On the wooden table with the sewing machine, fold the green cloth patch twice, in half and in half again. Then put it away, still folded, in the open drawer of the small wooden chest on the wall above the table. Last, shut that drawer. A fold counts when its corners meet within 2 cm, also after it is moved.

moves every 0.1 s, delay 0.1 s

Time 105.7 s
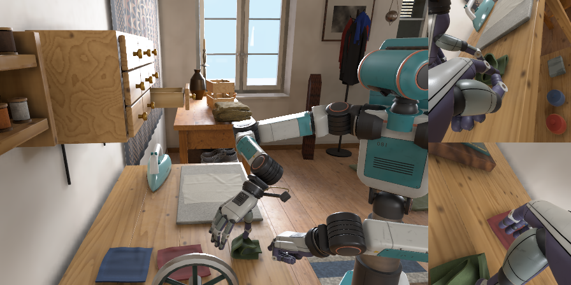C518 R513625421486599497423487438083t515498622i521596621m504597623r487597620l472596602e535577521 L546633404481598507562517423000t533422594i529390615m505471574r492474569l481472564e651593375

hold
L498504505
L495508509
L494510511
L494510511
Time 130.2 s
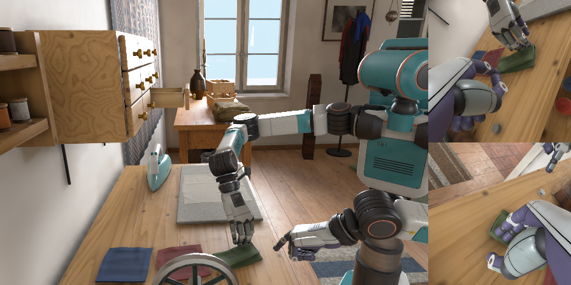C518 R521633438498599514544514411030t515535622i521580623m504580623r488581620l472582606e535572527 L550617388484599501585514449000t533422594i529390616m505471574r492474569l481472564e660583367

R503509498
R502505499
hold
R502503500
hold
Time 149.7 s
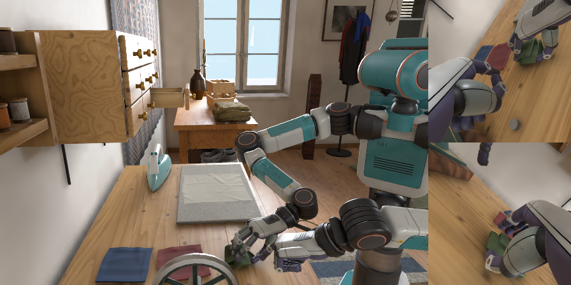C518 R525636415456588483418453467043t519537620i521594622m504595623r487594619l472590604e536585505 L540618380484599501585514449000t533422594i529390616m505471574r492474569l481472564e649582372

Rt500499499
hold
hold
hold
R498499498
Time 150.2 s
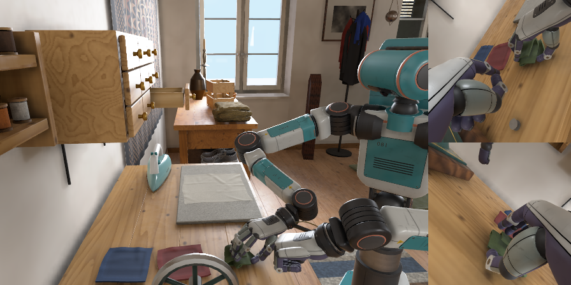C518 R525636415456588483418453467043t519537619i521594622m504595623r487594619l472590604e536585505 L540618380484599501585514449000t533422594i529390616m505471574r492474569l481472564e649582372

R495498496
R494495496
R495492497
R495490497500500498500
R494490496501500496500
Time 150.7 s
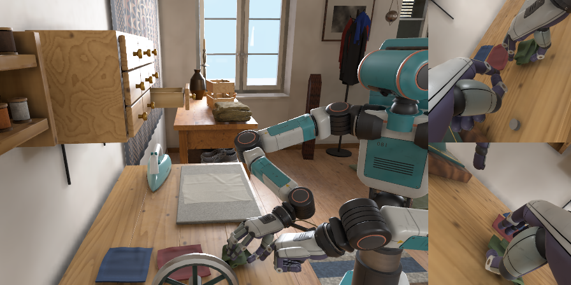C518 R521633413458589483417454467043t519536619i521594622m504595623r487594619l472590604e536583505 L540618380484599501585514449000t533422594i529390616m505471574r492474569l481472564e649582372

R493490495503500495500
R493490494503500494500
R497494496502500495500
R500498499
hold
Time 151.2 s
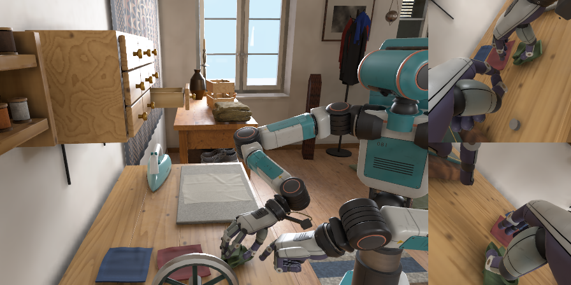C518 R518629411465593486414463466043t519536619i521594622m504595623r487594619l472590604e535580504 L540618380484599501585514449000t533422594i529390616m505471574r492474569l481472564e649582372

hold
hold
R506505503
R510508506
R511505507501500496500
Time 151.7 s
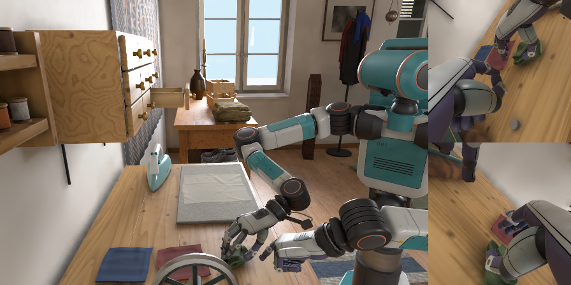C518 R520631412465593486414462466043t519536619i521594622m504595623r487594619l472590604e535581505 L540618380484599501585514449000t533422594i529390616m505471574r492474569l481472564e649582372

R509501508503500492500
R505496508505501488500e497488510
R500491508506503485500e496484509
R494488508505505484500
R492489507505507486500
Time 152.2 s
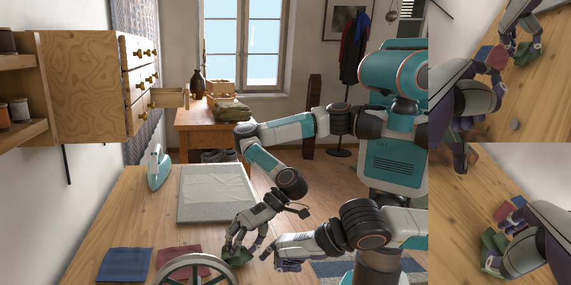C518 R522628417488599495406487468044t519536619i521594622m504595623r487594619l472590604e534576508 L540618380484599501585514449000t533422594i529390616m505471574r492474569l481472564e649582372

R494492504503505492500
hold
hold
hold
Rt499489502i500492502m500487500r501502501l501508496
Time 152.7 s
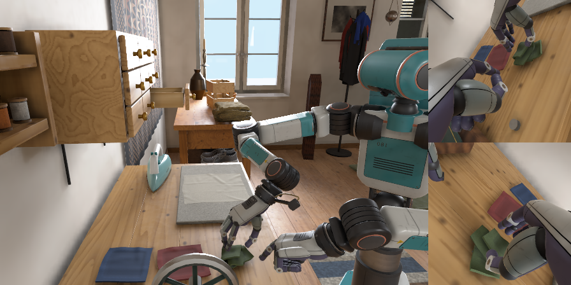C518 R520626418495600498404494472044t519536619i521594622m504595623r487594619l472590604e533574508 L540618380484599501585514449000t533422594i529390616m505471574r492474569l481472564e649582372

Ri500486502m500488500r500511498l500506497
Ri500486501m500489500r499512497l499506497
Ri500488501m500490500r499512497l498507496
Ri500491500m500491500r499507498l497510494
Ri500491500m500491500r500505499l497510494
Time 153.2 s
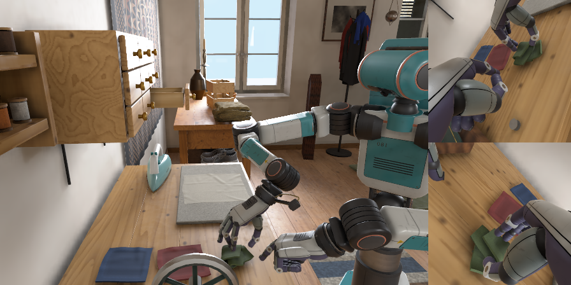C518 R520626418495600498404494471036t518526621i521576624m504577623r487609617l470602598e533574508 L540618380484599501585514449000t533422594i529390616m505471574r492474569l481472564e649582372

Ri500497500m500493500r500505498
Ri500499500r500505498
Ri500501500r499505498
Ri500501500
Rr500503499
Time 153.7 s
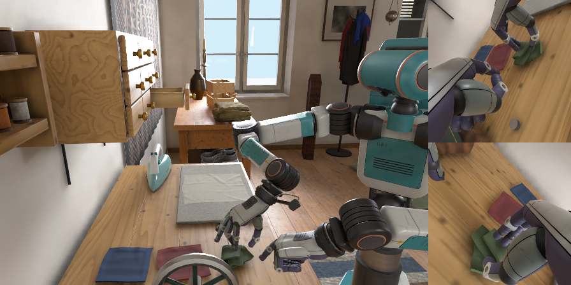C518 R520626418495600498404494471031t518525621i521573624m504570623r486616614l468609594e533574508 L540618380484599501585514449000t533422594i529390616m505471574r492474569l481472564e649582372

Ri499500500r500503499
R502501500500501500500
R501502500500507502500
R501503499500512505500i500501500
R501504498500515506500r500501499
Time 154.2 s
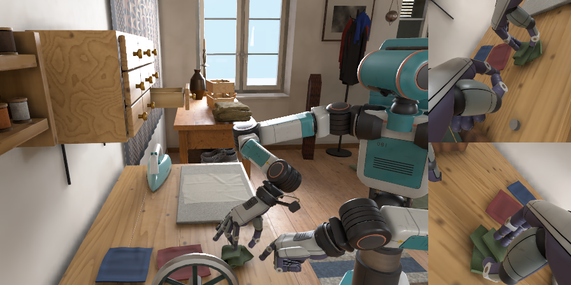C518 R520627418491600498402491481031t518525621i521573624m504570623r486619613l468609594e534576504 L540618380484599501585514449000t533422594i529390616m505471574r492474569l481472564e649582372

R501505498499516506500
R501505498499515506500i501500500r500500499
R501505498500514506500r500499500
R500508499500509504500i500499500
R499510500500504502500e501503499
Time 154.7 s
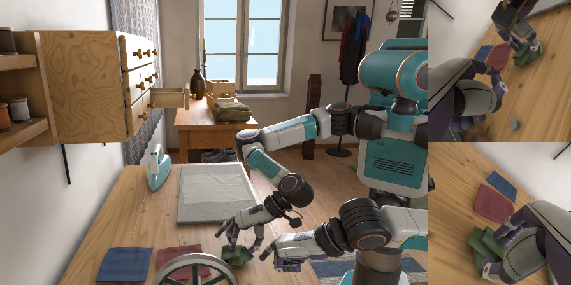C518 R519630417481598501402481506032t518525621i521573624m504570623r486619612l468609594e536580495 L540618380484599501585514449000t533422594i529390616m505471574r492474569l481472564e649582372

R499511501r500500501e500501502
R500510500
R501506500i500501500
R502502500
Rr500501499
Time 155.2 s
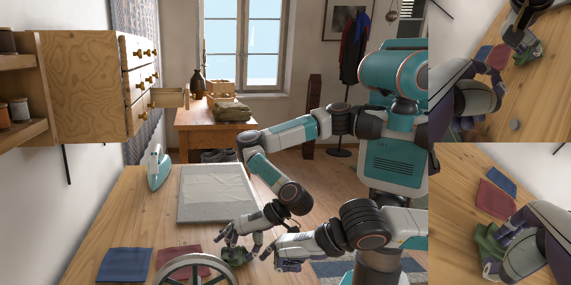C518 R518634418480598501402480507031t518525621i521573624m504570623r486619613l468609594e536581494 L540618380484599501585514449000t533422594i529390616m505471574r492474569l481472564e649582372

Ri500499500
Rt499493501
Rt501510499
Rt503527494i500501500
hold
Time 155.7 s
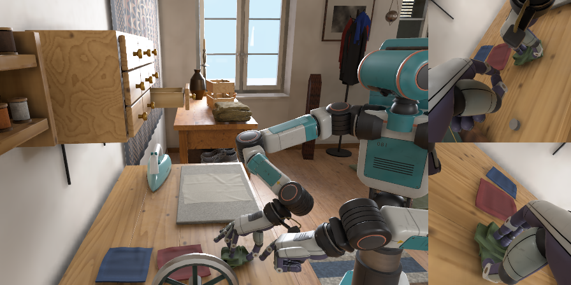C518 R518634417480598501402480507023t518534620i521573624m504570623r486620612l468609594e536581494 L540618380484599501585514449000t533422594i529390616m505471574r492474569l481472564e649582372

R501501500t503523493
Rt502513495i500499500
Rt502508496
Ri500499500
Rt501504497
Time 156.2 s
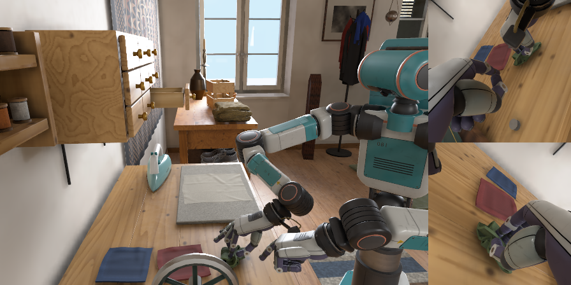C518 R518634417480598501402480507003t521554614i521575624m504571623r486620612l468609594e536581494 L540618380484599501585514449000t533422594i529390616m505471574r492474569l481472564e649582372

Ri500499500
Rt500503499
hold
Ri501500500
R501500500
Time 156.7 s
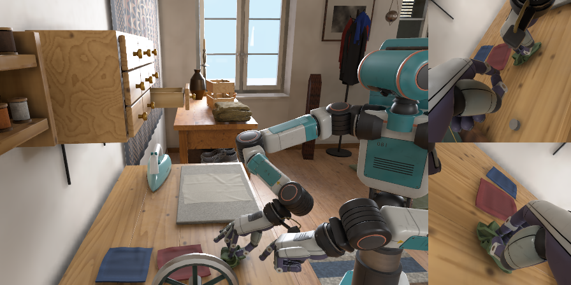C518 R518634417480598501402480507002t522556614i521576624m504571623r486620612l468609594e536581494 L540618380484599501585514449000t533422594i529390616m505471574r492474569l481472564e649582372

R500495500500498498500
R499490500500496497500i500498500
R498487501500496497500
R498487500499496497500
R499492500i500499500
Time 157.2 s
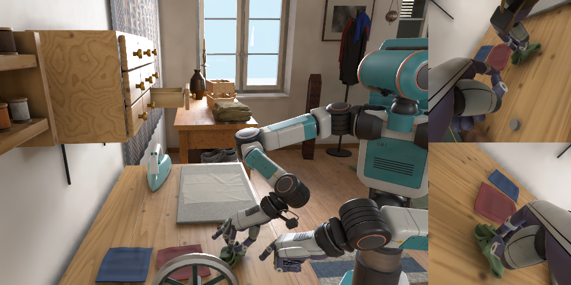C518 R517629417485599500401485501002t522556614i521576624m504571623r486620612l468609594e535578498 L540618380484599501585514449000t533422594i529390616m505471574r492474569l481472564e649582372

hold
hold
hold
R501502500i500499500
R501504499
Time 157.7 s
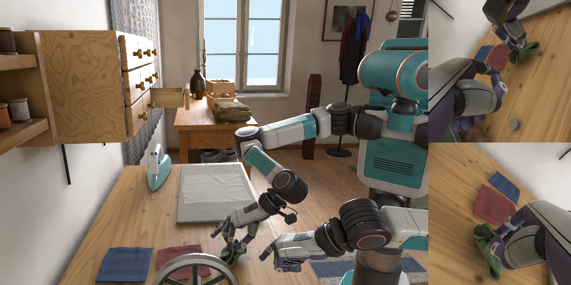C518 R517629418485599499401485501002t522556614i521576624m504571623r486620612l468609594e535578498 L540618380484599501585514449000t533422594i529390616m505471574r492474569l481472564e649582372

R501504499
hold
hold
hold
Rt498486507
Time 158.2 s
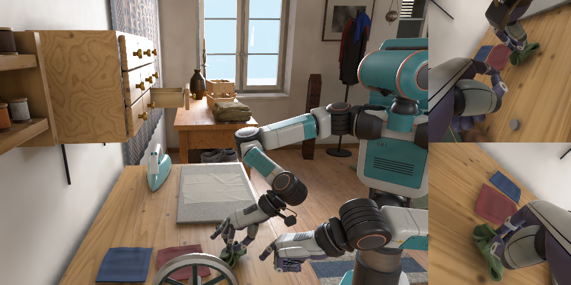C518 R517629417485599499401485501002t522556613i521576624m504571623r486620612l468609594e535578498 L540618380484599501585514449000t533422594i529390616m505471574r492474569l481472564e649582372

Rt497484507
hold
hold
Rt500497501
hold
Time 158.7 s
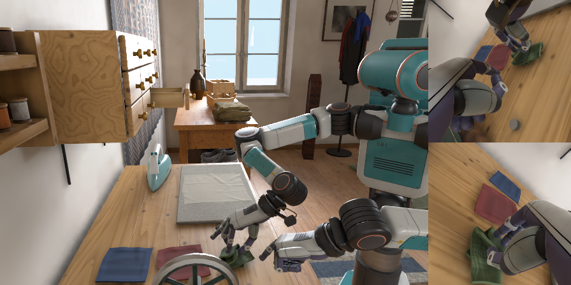C518 R517629417485599499401485501017t519541620i521575624m504570623r486620612l468609594e535578498 L540618380484599501585514449000t533422594i529390616m505471574r492474569l481472564e649582372

hold
Rt500501500
hold
hold
hold
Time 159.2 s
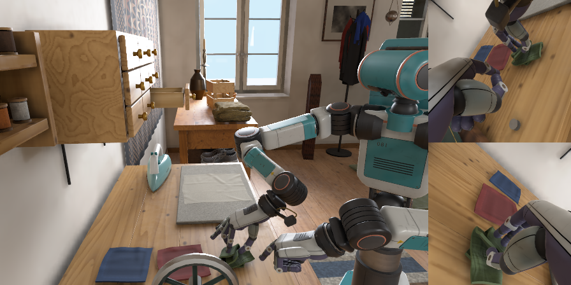C518 R517629417485599499401485501017t519541621i521575624m504570623r486620612l468609594e535578498 L540618380484599501585514449000t533422594i529390616m505471574r492474569l481472564e649582372

R499503500501502498500
R497507500500505497500
R496509499500506497500
R497508500500505497500
R499504500500503498500
